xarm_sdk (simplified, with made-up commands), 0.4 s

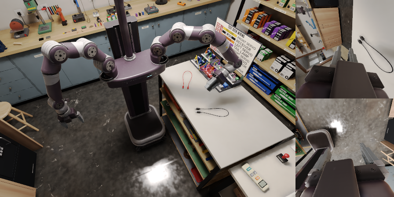R 238 -499 121, 0 0 -100, 0 -100 0, 94. L 376 402 174, 12 -81 -57, 24 58 -78, 25. Base. Camera 917 -177 978, -61 17 -78, 36 93 -8
right.set_servo_cartesian([238.3, -498.6, 120.8, -179.9, 0.1, 0.0])
right.set_gripper_position(850)
left.set_servo_cartesian([376.0, 402.4, 173.8, -126.0, 15.2, 177.4])
left.set_gripper_position(224)
base.move(0.0, 0.0, 0.0)

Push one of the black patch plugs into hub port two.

right.set_servo_cartesian([238.2, -498.6, 120.8, -179.9, 0.1, 0.0])
left.set_servo_cartesian([391.8, 371.5, 152.2, -130.6, 38.0, 151.8])
base.move(-0.1, 0.0, 0.0)
